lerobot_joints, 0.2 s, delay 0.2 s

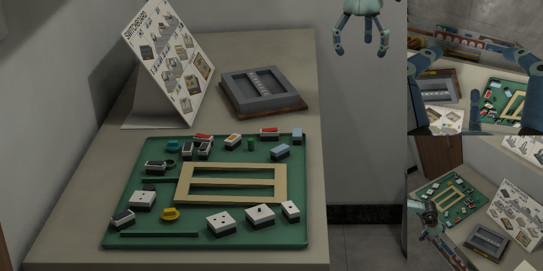R joints 34 12 105 5 57 -98, 363 -248 192, -1 0 -100, 48 88 -1, 97, tips 0 -61 147, 47 27 147, -47 27 147. Torso joints 267. Base. Camera 833 1287 770, -4 -89 -45, -99 9 -9
{"j1.pos": 34.2, "j2.pos": 11.9, "j3.pos": 104.9, "j4.pos": 4.9, "j5.pos": 56.8, "j6.pos": -98.2, "grip.pos": 68, "thumb_x.pos": 0.0, "thumb_y.pos": -60.5, "thumb_z.pos": 146.7, "index_x.pos": 47.1, "index_y.pos": 27.2, "index_z.pos": 146.8, "middle_x.pos": -47.1, "middle_y.pos": 27.2, "middle_z.pos": 146.8, "t1.pos": 266.9, "forward.pos": 0.0, "left.pos": 0.0, "turn_left.pos": 0.0}

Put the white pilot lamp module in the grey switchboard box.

{"j1.pos": 21.1, "j2.pos": 20.0, "j3.pos": 101.3, "j4.pos": 4.0, "j5.pos": 51.5, "j6.pos": -65.7, "grip.pos": 51, "thumb_x.pos": 0.0, "thumb_y.pos": -47.7, "thumb_z.pos": 146.8, "index_x.pos": 37.7, "index_y.pos": 22.0, "index_z.pos": 146.9, "middle_x.pos": -37.7, "middle_y.pos": 22.0, "middle_z.pos": 146.9, "t1.pos": 266.9, "forward.pos": 0.0, "left.pos": 0.0, "turn_left.pos": 0.0}
